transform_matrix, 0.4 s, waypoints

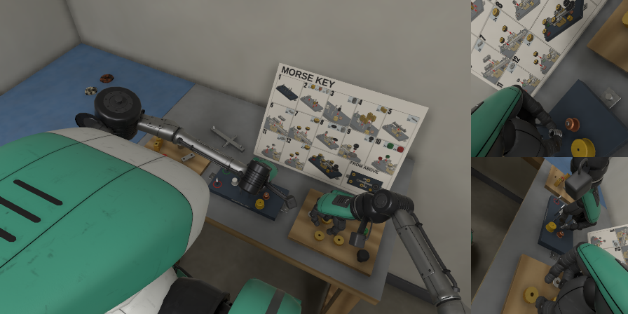R 431 -240 77, 0 0 -100, 23 97 0, 10, tips 16 29 124, 15 65 125, 6 43 74, -10 40 66, -21 39 59. L 490 -37 44, 3 24 -97, -99 12 0, 1, tips 16 -34 123, 16 -57 126, 7 -45 63, -10 -43 56, -22 -42 51. Base. Camera -45 -220 849, 58 28 -77, 44 -90 1
right matrix: -0.973 0.232 0.002 0.431 0.232 0.973 -0.002 -0.240 -0.002 -0.001 -1.000 0.077; gripper: 0.010; thumb: 0.016 0.029 0.124; index: 0.015 0.065 0.125; middle: 0.006 0.043 0.074; ring: -0.010 0.040 0.066; little: -0.021 0.039 0.059
left matrix: -0.112 -0.993 0.027 0.490 -0.963 0.115 0.244 -0.037 -0.246 0.001 -0.969 0.044; gripper: 0.001; thumb: 0.016 -0.034 0.123; index: 0.016 -0.057 0.126; middle: 0.007 -0.045 0.063; ring: -0.010 -0.043 0.056; little: -0.022 -0.042 0.051
base: 0.000 0.000 0.000

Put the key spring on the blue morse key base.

right matrix: -0.973 0.232 0.001 0.431 0.232 0.973 -0.002 -0.240 -0.002 -0.002 -1.000 0.077; gripper: 0.011; thumb: 0.015 0.029 0.124; ring: -0.010 0.040 0.065
left matrix: -0.112 -0.993 0.027 0.490 -0.963 0.115 0.244 -0.037 -0.245 0.002 -0.969 0.039; gripper: 0.000; thumb: 0.018 -0.047 0.119; index: 0.019 -0.043 0.120; ring: -0.010 -0.043 0.055; little: -0.021 -0.042 0.051
